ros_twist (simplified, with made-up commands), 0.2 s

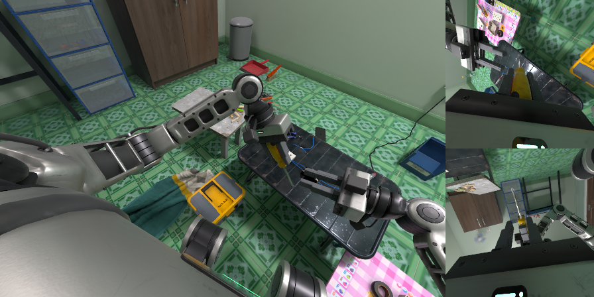R 406 -64 499, 13 96 -23, -99 14 0, 28. L 418 15 519, -9 -59 -80, 11 79 -60, 27. Base. Head 26 51. Camera 109 34 890, 57 28 -77, 45 -90 0

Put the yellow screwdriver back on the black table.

right_twist: {linear: {x: 0.009, y: 0.071, z: -0.015}, angular: {x: 0.00, y: 0.00, z: 0.00}}
right_gripper: {position: 0.028}
left_twist: {linear: {x: 0.000, y: 0.000, z: 0.000}, angular: {x: 0.00, y: 0.00, z: 0.00}}
left_gripper: {position: 0.000}
cmd_vel: {linear: {x: 0.000, y: 0.000}, angular: {z: 0.00}}
head: {pan: 0.00, tilt: 0.00}
